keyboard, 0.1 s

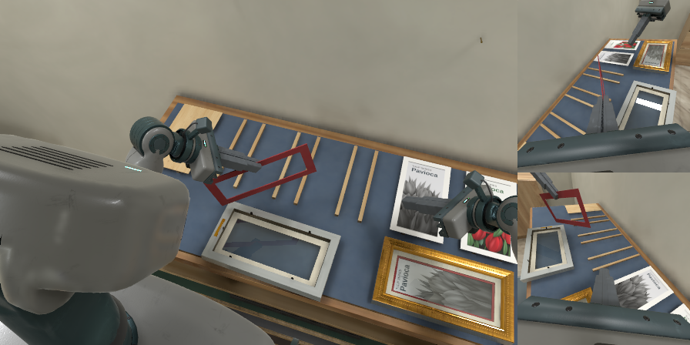R 332 850 590, -50 64 58, 76 0 65, 0. L -19 806 666, 75 62 24, 24 9 -97, 1. Base. Camera 1004, -1 78 63, 100 1 0

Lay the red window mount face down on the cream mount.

L> d5 f1 s14 i3 e2 j2 x1
